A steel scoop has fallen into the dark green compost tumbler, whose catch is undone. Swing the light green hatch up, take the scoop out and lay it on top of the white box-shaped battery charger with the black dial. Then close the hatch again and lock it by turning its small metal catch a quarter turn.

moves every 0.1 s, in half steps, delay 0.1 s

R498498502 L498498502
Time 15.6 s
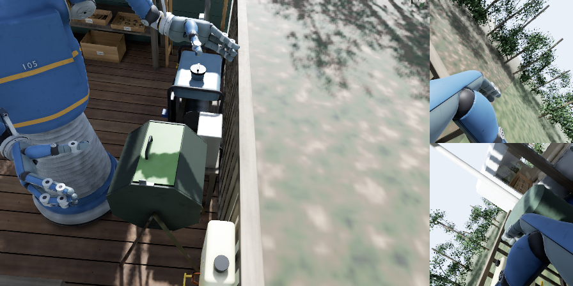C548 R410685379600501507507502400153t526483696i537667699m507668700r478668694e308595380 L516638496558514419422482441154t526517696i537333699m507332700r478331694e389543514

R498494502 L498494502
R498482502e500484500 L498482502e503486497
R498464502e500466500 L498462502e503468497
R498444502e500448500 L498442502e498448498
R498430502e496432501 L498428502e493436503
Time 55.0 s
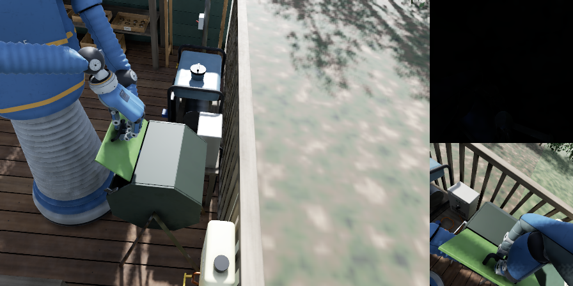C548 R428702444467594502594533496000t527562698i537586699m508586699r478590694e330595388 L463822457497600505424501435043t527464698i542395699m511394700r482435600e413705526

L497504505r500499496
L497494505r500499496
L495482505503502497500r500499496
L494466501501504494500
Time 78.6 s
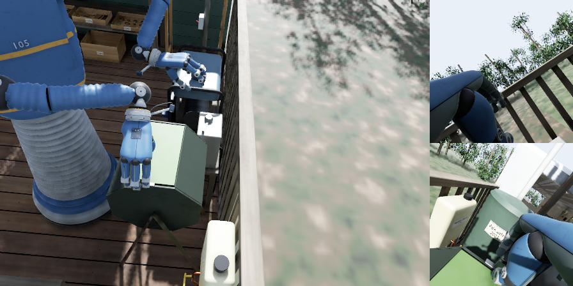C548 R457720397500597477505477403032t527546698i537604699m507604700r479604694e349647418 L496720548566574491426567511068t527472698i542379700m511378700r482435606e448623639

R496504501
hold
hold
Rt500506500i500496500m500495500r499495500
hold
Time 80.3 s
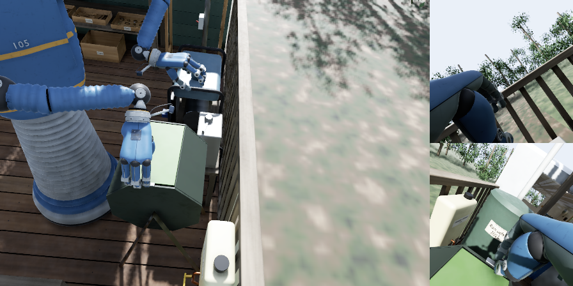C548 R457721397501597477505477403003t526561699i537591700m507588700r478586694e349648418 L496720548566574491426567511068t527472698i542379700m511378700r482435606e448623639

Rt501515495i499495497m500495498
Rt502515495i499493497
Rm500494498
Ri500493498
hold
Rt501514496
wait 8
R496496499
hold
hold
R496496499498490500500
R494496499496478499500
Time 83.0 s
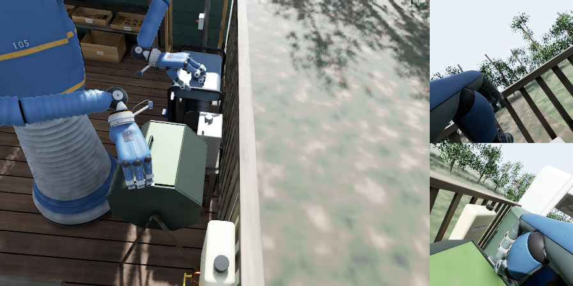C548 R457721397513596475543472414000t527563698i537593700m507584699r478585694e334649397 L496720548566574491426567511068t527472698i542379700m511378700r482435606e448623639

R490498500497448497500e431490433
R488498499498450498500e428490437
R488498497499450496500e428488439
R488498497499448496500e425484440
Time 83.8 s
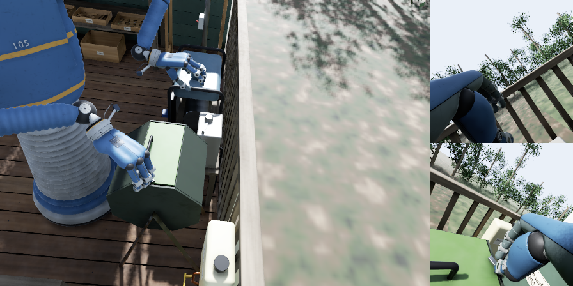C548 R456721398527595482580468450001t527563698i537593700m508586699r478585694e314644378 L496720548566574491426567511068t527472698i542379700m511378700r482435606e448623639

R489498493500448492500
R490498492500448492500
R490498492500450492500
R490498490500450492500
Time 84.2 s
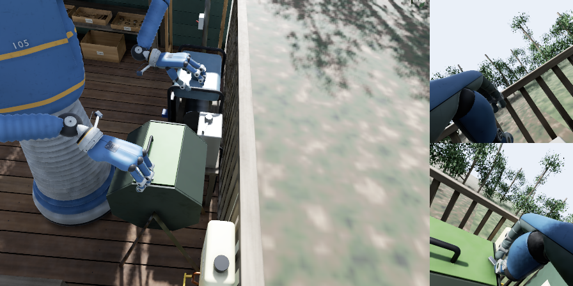C548 R455721399533594490590465474001t527563698i537593700m508586699r478585694e305640372 L496720548566574491426567511068t527472698i542379700m511378700r482435606e448623639

R492498490500450492500
R492498490500450492500
R494498490500456492500
R494498490502464492500
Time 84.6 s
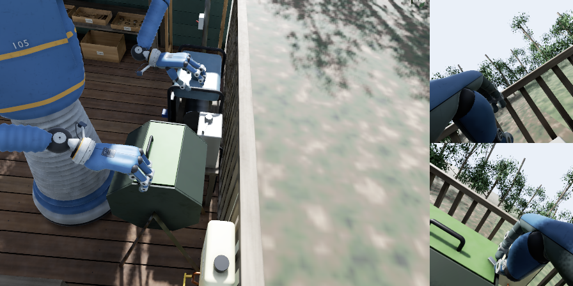C548 R455722399537593500593463499001t527562698i537593700m508586699r478585694e302631369 L496720548566574491426567511068t527472698i542379700m511378700r482435606e448623639

R496496491501478494500
hold
hold
hold
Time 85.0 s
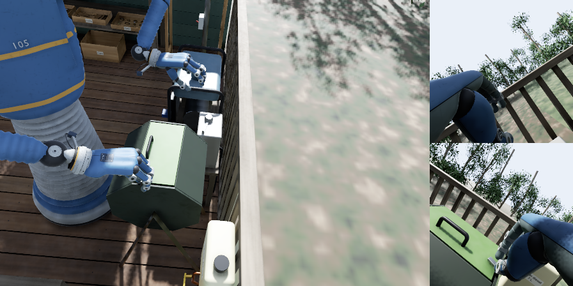C548 R454721398539592507591460514001t527562698i537593700m508586699r478585694e304624369 L496720548566574491426567511068t527472698i542379700m511378700r482435606e448623639

hold
hold
R501498496500490502500t499514495i500489496m500499499
R501498494499478506500
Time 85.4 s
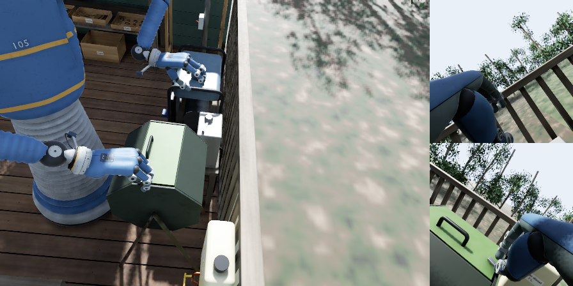C548 R454721398539592507591461514001t527562698i537593700m508587699r478585694e304624369 L496720548566574491426567511068t527472698i542379700m511378700r482435606e448623639

R503496495496470509500
R504496493495466513500e597398559
R504494493495468513500e598414565
R504494493493470513500t501514496i499493499m500496499e588432565
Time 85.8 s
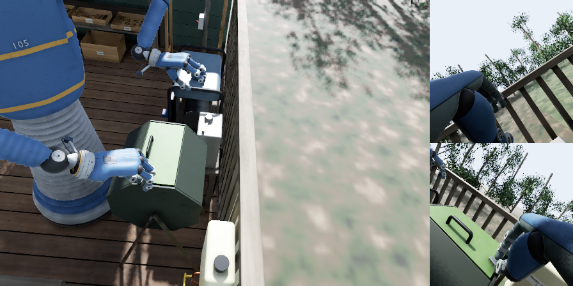C548 R454722399533594512589465528000t527563698i537590699m507587699r478585694e313613373 L496720548566574491426567511068t527472698i542379700m511378700r482435606e448623639

R504494493493474511500
R504494493494480509500
R501496494494486507500
hold
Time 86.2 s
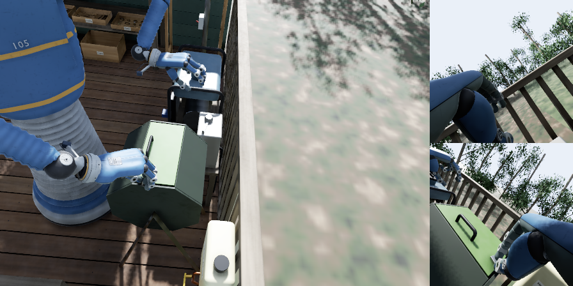C548 R454721398525596514586471541000t529565698i537590700m507585699r478585694e324604382 L496720548566574491426567510068t527472698i542379700m511378700r482435606e448623639

hold
Rt497511496i500493497
hold
hold
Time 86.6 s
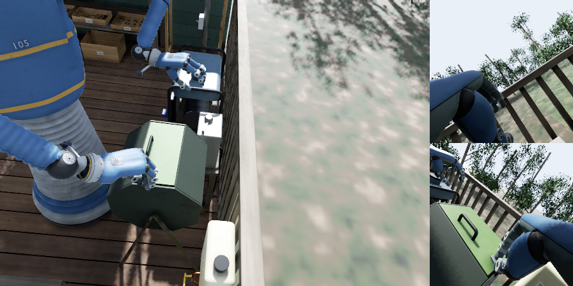C548 R454721398523596514586473543000t530566698i537590700m507585699r478585694e327603384 L496720548566574491426567510068t527472698i542379700m511378700r482435606e448623639

R498498498500500500500t498505498i499496499m500499499
R498500502502498500500t500499500i500500501m500499500
Rt500498500i500502500m500502500r500502500
R496500501502500500500t500497500i500503500m500503500r500503500
R496500501500508500500t500496500i500504500m500505500r500505500
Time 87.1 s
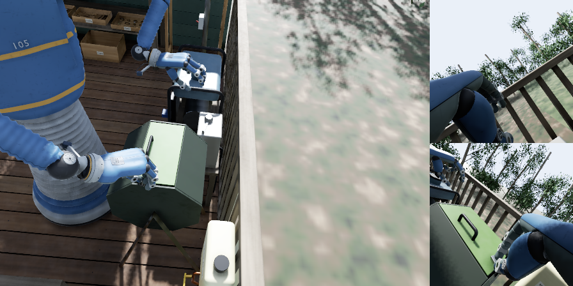C548 R454721398523596514586473544000t530565698i537591700m507586699r478585694e328603385 L496720548566574491426567511068t527472698i542379700m511378700r482435606e448623639

R498498500500518502500t499491500i500508500m500509500r500511500
R500496500497530503500t498489500i500510499m500510500r500512500
R500496500499536504500t498490501i500506500
R500496498497540505500t498494500i500501500
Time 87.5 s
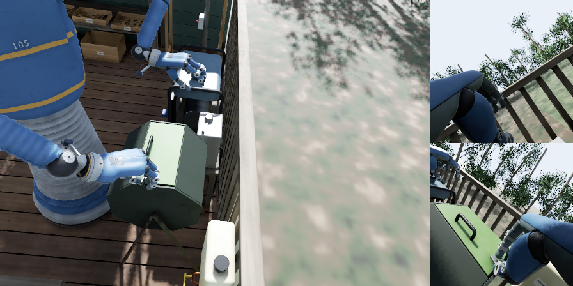C548 R454722398523597513589474537014t529557698i537599699m507595699r478596694e326601384 L496720548566574491426567511068t527472698i542379700m511378700r482435606e448623639

R498496498497542505500i500497500
R499496496497544505500t499499500m500501501
R498496498497544505500
R500496498497544505500
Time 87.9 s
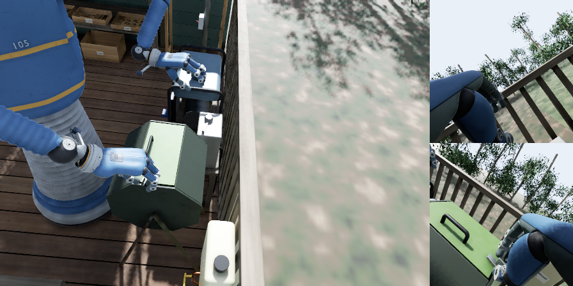C548 R455721397522597506596477516022t527551698i537599699m507598699r478600694e324598382 L496720548566574491426567511068t527472698i542379700m511378700r482435606e448623639

R500496498499542506500
R500498498499536504500
R498498498499528504500e509504506
hold
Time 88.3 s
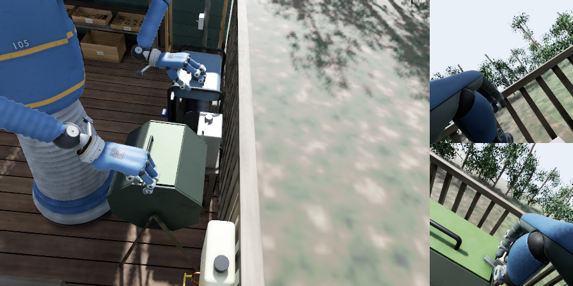C548 R455721396520598500598480493022t527550698i537599699m507599700r478600694e323597382 L496720548566574491426567511068t527472698i542379700m511378700r482435606e448623639

hold
hold
hold
hold
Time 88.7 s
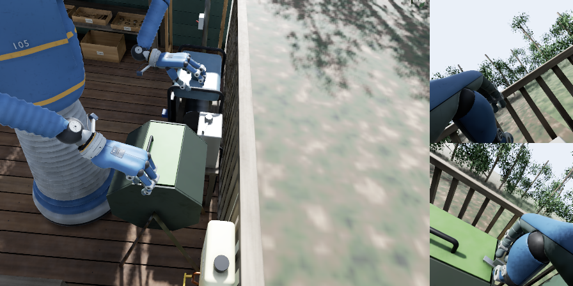C548 R455721396518598498597482486022t527550698i537599699m507599700r478600694e323598382 L496720548566574491426567511068t527472698i542379700m511378700r482435606e448623639

Rt500506500i500496501m500494500r500495500
hold
Ri500495500m500494500r500495500
Rt500505500i500493500m500494500r500494500
R498498502500502500500t499505500i500493500m500494500r500495500
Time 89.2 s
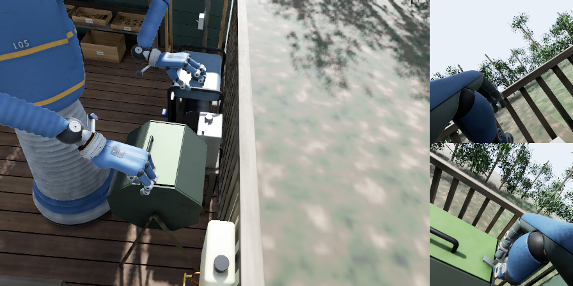C548 R455721396518598498597482487011t527556698i537594700m507593700r478595694e323598382 L496720548566574491426567511068t527472698i542379700m511378700r482435606e448623639

Ri500494500m500494500r500494500
Rt500500499i500493499m500494499r500494500
Rt501505498i499496498m500499499r500493500
Rt501511496i499494497m500499498
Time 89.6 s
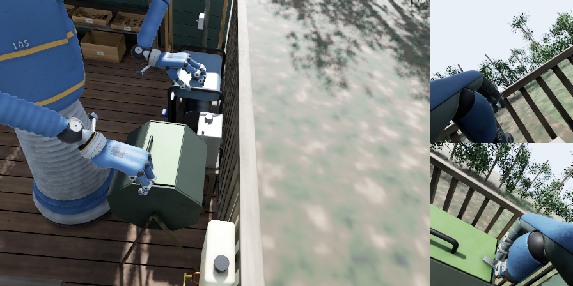C548 R455721396518598498597482486002t527558698i538589701m507585700r478587694e324598382 L496720548566574491426567511068t527472698i542379700m511378700r482435606e448623639

Rt501515496i499492497m500499499
Rm500499499
Ri500491497
Rm500499499
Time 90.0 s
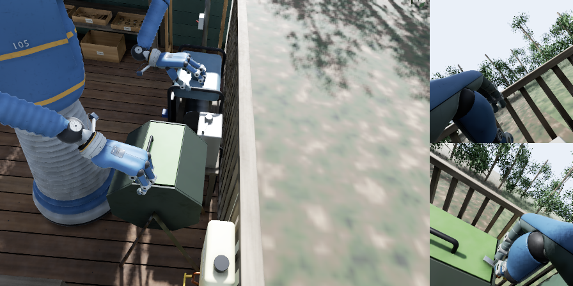C548 R455721396518598498597482485000t527561698i537589700m507585698r478583694e324598382 L496720548566574491426567511068t527472698i542379700m511378700r482435606e448623639

R498498500
R498498500500496500500
R498496500498490498500
R498496500498484498500
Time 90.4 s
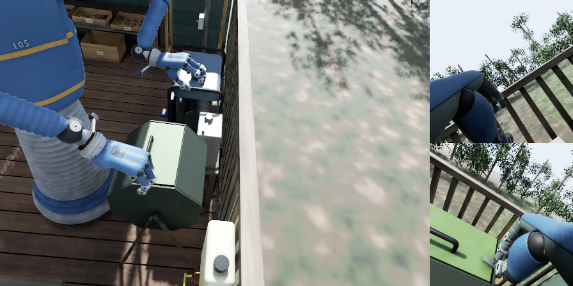C548 R455721396518598498597482486000t527561698i537589700m507585698r478583694e324598382 L496720548566574491426567511068t527472698i542379700m511378700r482435606e448623639

R498498500500478498500
R498498498500476500500
R498498498500478500500
R498498500500482500500
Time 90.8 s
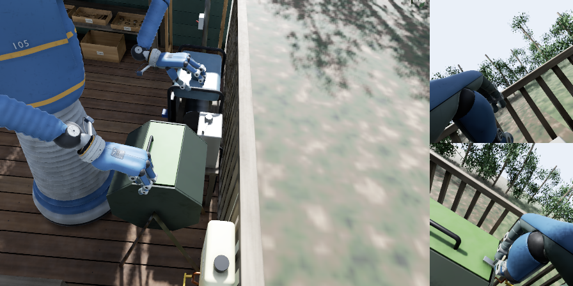C548 R455721396519598500598481497000t527561698i537589700m507585698r478583694e324596383 L496720548566574491426567511068t527472698i542379700m511378700r482435606e448623639

hold
hold
hold
hold
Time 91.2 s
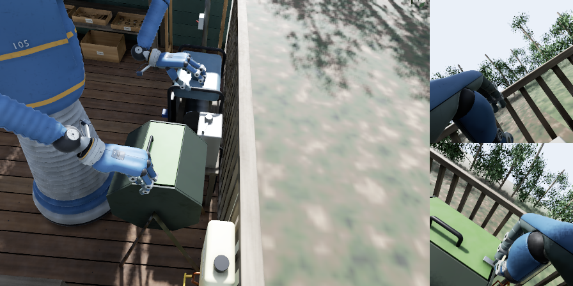C548 R455721396518598501598482503000t527561698i537589700m507585698r478583694e326594385 L496720548566574491426567511068t527472698i542379700m511378700r482435606e448623639

hold
Rt501506499i500496499
Rt499500500i500499500m500499500
R498498500t500498500i500502500m500502500r500502500
Rt500497500i500503500m500503500r500503500
Rt500497500i500504500m500505500r500505500
Rt500493500i500508500m500510501r500512500
Rt500484500i500515500m500517501r501514499
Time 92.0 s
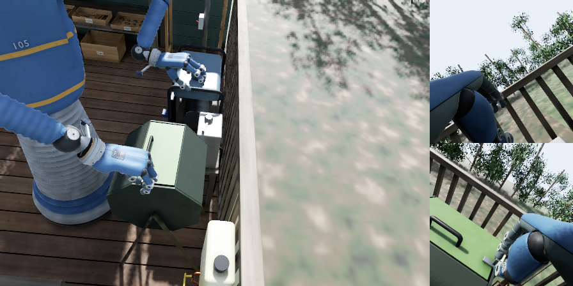C548 R455721396518598501598482503006t527557698i537592700m507588698r478586694e326594385 L496720548566574491426567511068t527472698i542379700m511378700r482435606e448623639

Rt500482500i500518500m500517501r501519500
Rt500486500m500515501r500513500
Rr499513501
Rm500505500
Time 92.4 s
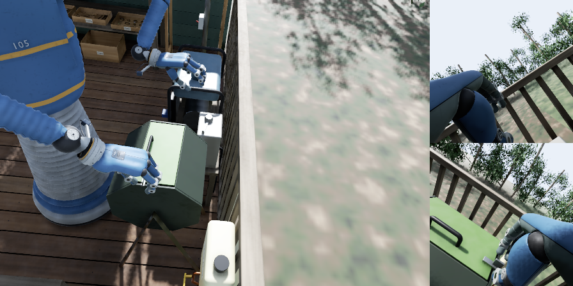C548 R455721396519598501598481503042t526540698i537610700m507607699r479605694e326594385 L496720548566574491426567511068t527472698i542379700m511378700r482435606e448623639

Rr500505500
hold
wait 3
R496486501
R496464501
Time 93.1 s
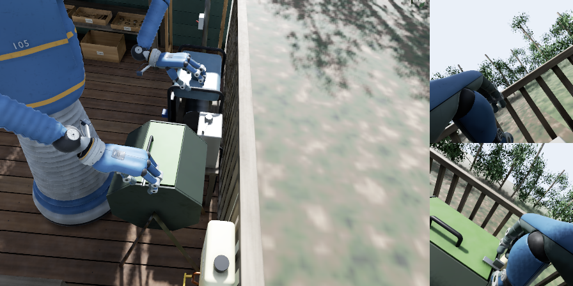C548 R455721396518598501598482503048t526538698i538612700m507612699r478613694e326594385 L496720548566574491426567511068t527472698i542379700m511378700r482435606e448623639

R491438502498500498500
R482418506499504496500
R464420512498508491500
R445430518499512485500
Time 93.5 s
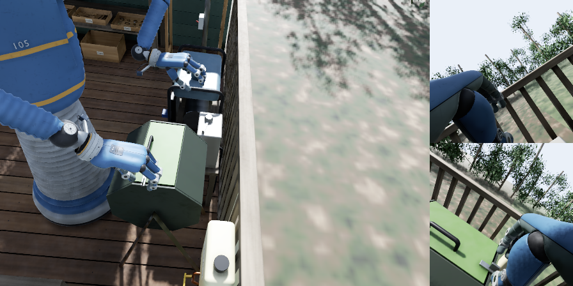C548 R455714396520598501598480503048t526538698i538612700m507612699r478613694e324589384 L496720548566574491426567511068t527472698i542379700m511378700r482435606e448623639

R429442525498514481500e384538416
R413446530497518477500e373556416
R401442537496520470500e364570420
R390440543497524467500e368582431
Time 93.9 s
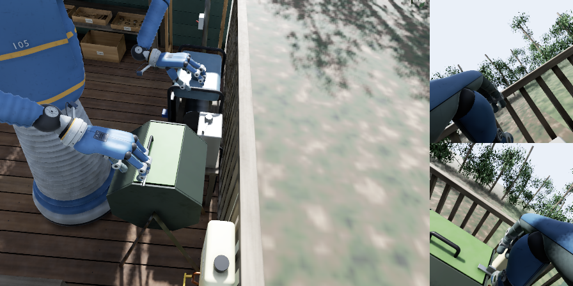C548 R446703399528596496596472495048t526538698i537612700m507612699r478613694e307592372 L496720548566574491426567511068t527472698i542379700m511378700r482435606e447623639

R383436545496526464500e375588443
R388440540497524467500e396576460
R404450536498520473500e422562474
R431464525500514482500
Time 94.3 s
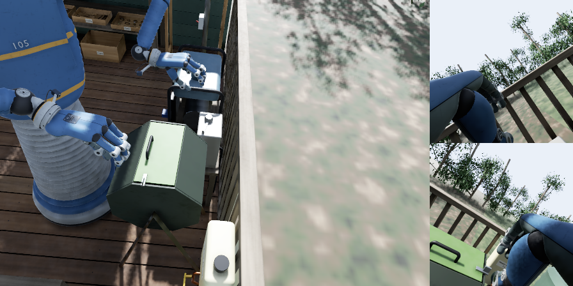C548 R430693405545588488587453483048t526538698i537612700m507612699r478613694e286605362 L496720548566575491426567511068t527472698i542379700m511378700r482435606e447623639

R459480517
hold
hold
hold
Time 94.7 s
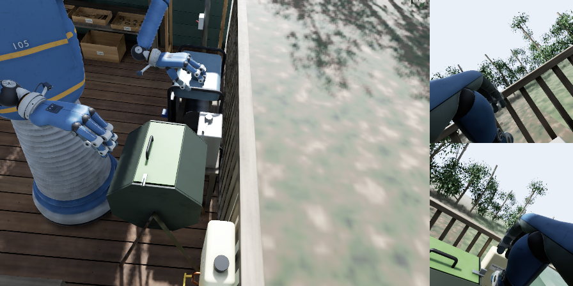C548 R422688408552584485581446478048t526538698i537612700m507612699r478613694e280611360 L496720548566574491426567511068t527472698i542379700m511378700r482435606e447623639

hold
R496500499 L496498501
hold
hold
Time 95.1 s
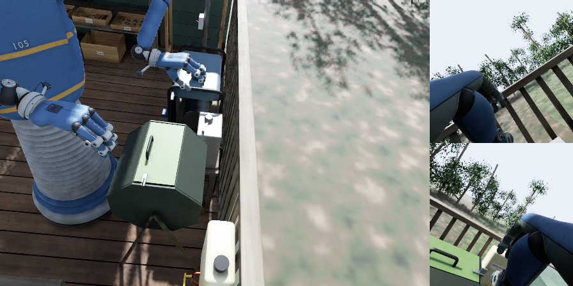C548 R422688408551585485582447478048t526538698i537612700m507612699r478613694e280610360 L496720548566574491426567511068t527472698i542379700m511378700r482435606e448623639

R496502499
hold
R496502501
hold
hold
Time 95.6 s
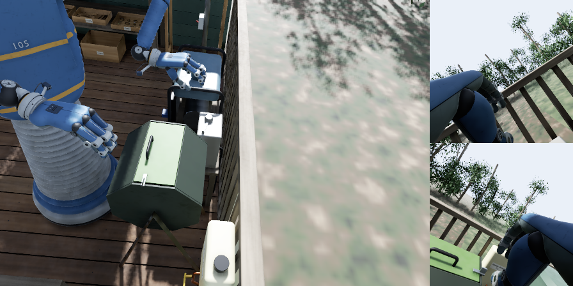C548 R422689408551585485582447478048t526538698i537612700m507612699r478613694e280610360 L496720548566574491426567511068t527472698i542379700m511378700r482435606e447623639

hold
hold
hold
hold
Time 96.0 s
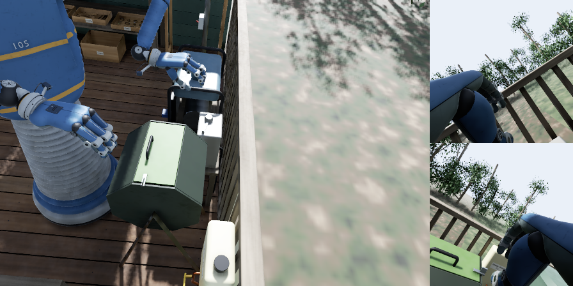C548 R422689408551585485582447478048t526538698i537612700m507612699r478613694e280610360 L496720548566574491426567511068t527472698i542379700m511378700r482435606e447623639

hold
hold
hold
hold
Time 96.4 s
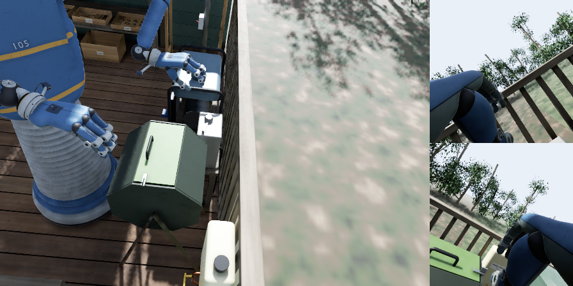C548 R422689408551585485582447478048t526538698i537612700m507612699r478613694e280610360 L496720548566574491426567511068t527472698i542379700m511378700r482435606e447623639

done
